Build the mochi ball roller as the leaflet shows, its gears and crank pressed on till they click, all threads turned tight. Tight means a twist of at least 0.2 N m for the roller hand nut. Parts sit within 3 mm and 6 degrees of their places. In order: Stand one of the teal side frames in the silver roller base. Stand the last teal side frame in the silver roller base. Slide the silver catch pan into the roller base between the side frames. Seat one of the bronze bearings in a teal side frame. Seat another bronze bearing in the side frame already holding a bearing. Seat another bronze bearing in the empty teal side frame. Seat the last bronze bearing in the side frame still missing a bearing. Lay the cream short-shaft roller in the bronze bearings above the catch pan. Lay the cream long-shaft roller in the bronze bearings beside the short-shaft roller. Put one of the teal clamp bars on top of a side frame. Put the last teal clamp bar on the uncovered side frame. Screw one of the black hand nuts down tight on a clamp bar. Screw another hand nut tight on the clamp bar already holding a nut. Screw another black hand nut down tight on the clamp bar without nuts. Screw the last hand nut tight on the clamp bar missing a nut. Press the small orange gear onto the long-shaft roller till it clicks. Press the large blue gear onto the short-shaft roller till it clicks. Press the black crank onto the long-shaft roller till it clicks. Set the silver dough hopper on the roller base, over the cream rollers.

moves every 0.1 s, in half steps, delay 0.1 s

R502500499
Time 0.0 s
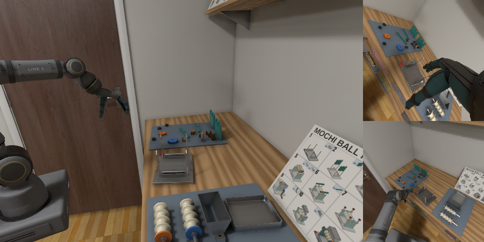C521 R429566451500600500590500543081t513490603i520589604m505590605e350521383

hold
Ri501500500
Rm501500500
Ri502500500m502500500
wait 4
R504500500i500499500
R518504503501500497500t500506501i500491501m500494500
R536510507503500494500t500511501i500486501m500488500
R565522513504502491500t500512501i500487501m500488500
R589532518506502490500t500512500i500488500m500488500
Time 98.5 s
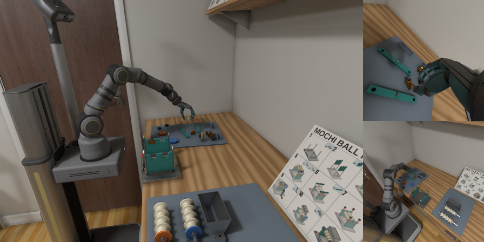C521 R506616550504600498599496486027t513520605i520559605m505559605e428539504

R530564487502542499500
R517550493502526499500
R505528497500512500500
R502512499
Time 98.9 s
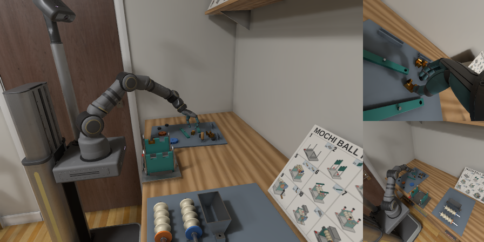C521 R512627548504600498593495463027t513520605i520559605m505559605e432547509

hold
hold
hold
R501514497
R501528497
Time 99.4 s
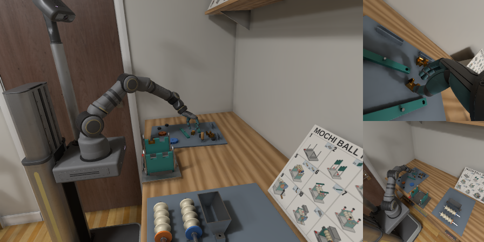C521 R512628549504600498592495462027t513520605i520559605m505559605e432547510

R499538498
R499536498502498499500
R499528498
R501520497
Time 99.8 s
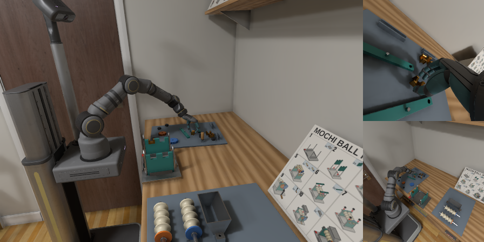C521 R512634548505600498592495462027t513520605i520559605m505559605e433550511

hold
hold
Rt500500499
hold
hold
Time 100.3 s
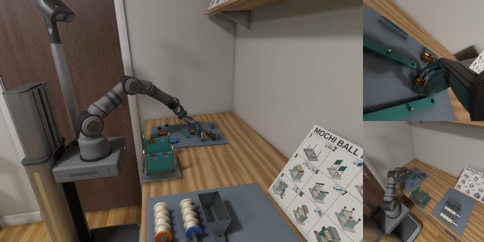C521 R512636548505600499593495463027t513519604i520559605m505559605e433550511

Rt500502500i500497500m500497500
Rt500504500i500495500m500495500
Ri500495500
Rt500504500i500495500m500495500
Rt500504500i500495500m500495500
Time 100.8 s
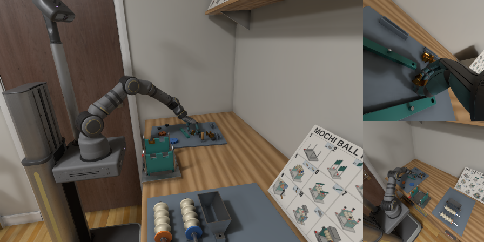C521 R511636548505600499593495463022t513520604i520555605m505555605e433550511

Rt500505500i500494500m500495500
Rt500506500i500494500m500495500
Rt500506500i500494500m500495500
Rt500503499i500498499m500499499
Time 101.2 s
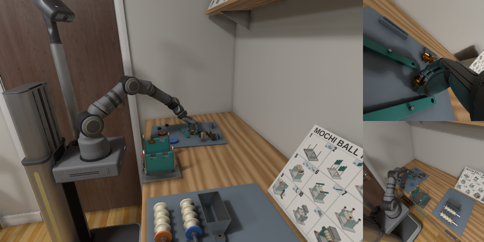C521 R511636549505600499593495463016t513521605i520549606m505549606e433550511

Rt501510497i499496498m500497498
Rt501517495i499494497m500495497
R501504497t502522494i498492497m499493497
Rt502521494m499493497
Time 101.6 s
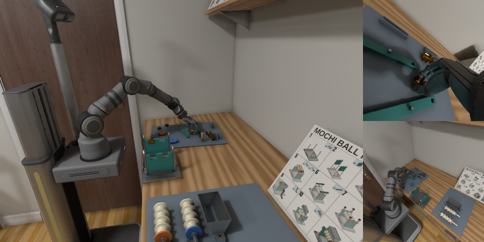C521 R511636549505600499593495463014t513522605i520548605m506548605e433550511

hold
Ri499491497m500493497
hold
hold
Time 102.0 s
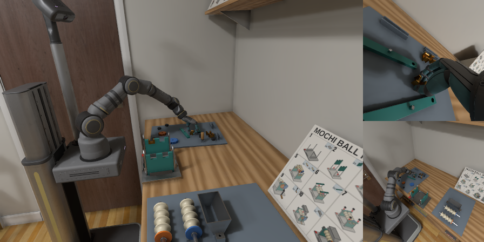C521 R511636549505600499593495463013t513522605i520548605m505548605e433550511

R504482495
R501460490499502498500
R488432472500508500500
R471418450501516502500
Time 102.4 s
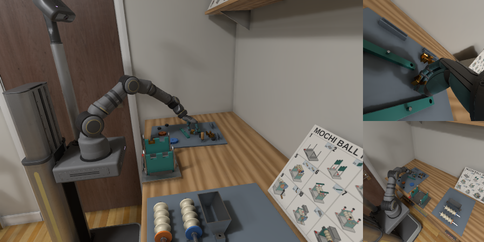C521 R511632548505600498592495462013t513523605i520548606m506548605e432547510

R450418429503526505500
R437428419505534504500
R427440413506538506500
R421446411506538506500
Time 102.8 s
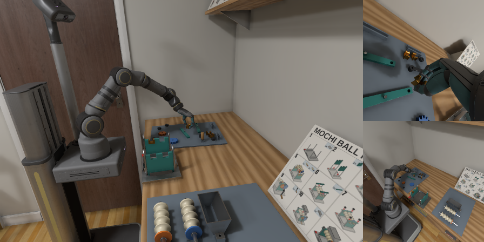C521 R502618536503600500585497447013t513523605i520548606m506548605e422534501

R418450409506540506500
R417454407506540506500
R417458405507540505500
R418460402508540507500
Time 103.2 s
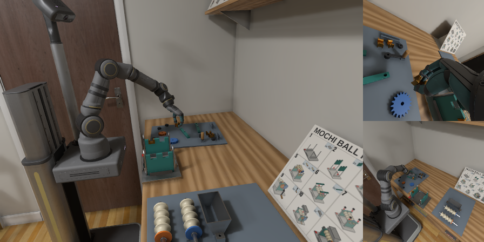C521 R487609520501600504570502429013t513523605i520548606m506548605e410524491

R419462396508540507500
R422466393508542509500
R433472388510544510500
R448482387512546514500
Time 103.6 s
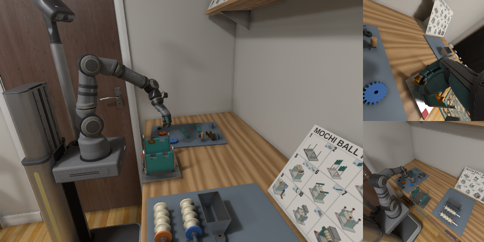C521 R472603502500599510550509414013t513523605i520548606m506548605e396520479

R480504401514546513500
R509524423514542513500
R521538453512532509500
R519538477507520505500
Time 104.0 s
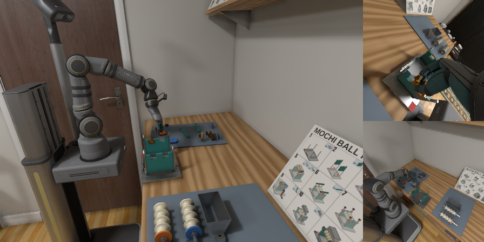C521 R469604486497598520524520405013t513523605i520548606m506548605e396520477

R509526492
hold
R502502499
hold
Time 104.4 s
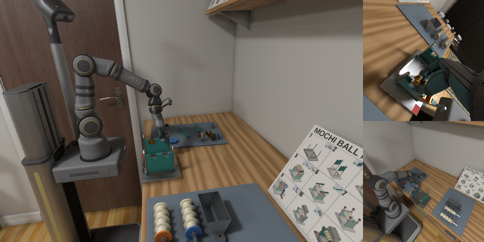C521 R471608484497597522518523404013t513523605i520548606m506548605e398520478

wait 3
R502498499503502501500
R503498501505504501500
R503500501505504501500
R502504499
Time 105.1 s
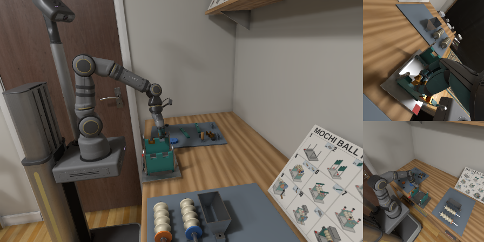C521 R471608484497597524516524404013t513523605i520548606m506548605e399520478

R502506499
R502508499t503519494i498491496m499492496
R500506500
R501504502
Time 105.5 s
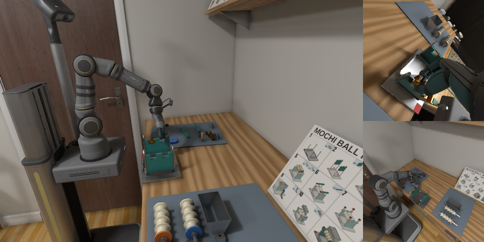C521 R471609484497597525516525404013t513523605i520548605m506548605e399520478

R499502503
R500502504498500501500
R499502505487502498500
R500502507475502496500
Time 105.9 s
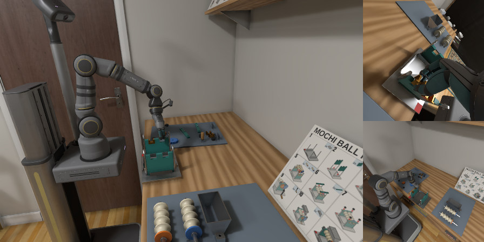C521 R471610485497597524515524404013t513523605i520548605m505548605e400520479

R498502508464500493500
R500502507464500493500
R501504506471500494500
R504504502482500497500
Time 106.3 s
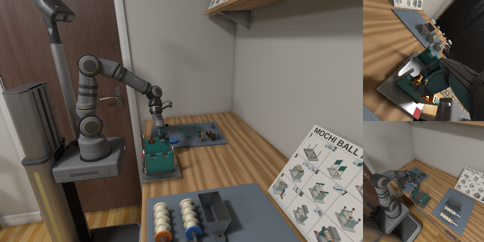C521 R470610486500600504516504401013t513523605i520548605m505548605e403521483

R504504500
hold
R502504499
R499504498
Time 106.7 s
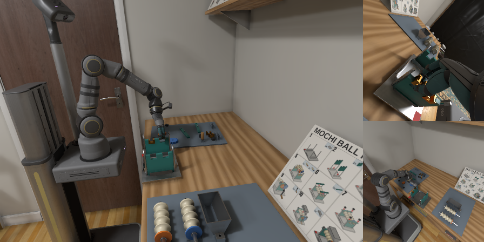C521 R471611486501600498516498401013t513523605i520548605m505548605e404521484

R499508498
R502512499
R502512499
R502512499
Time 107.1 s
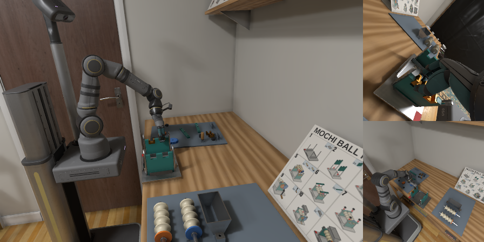C521 R471613486501600498516498401013t513523605i520548605m505548605e405522484

R502512499
R502512499
R502508499
hold
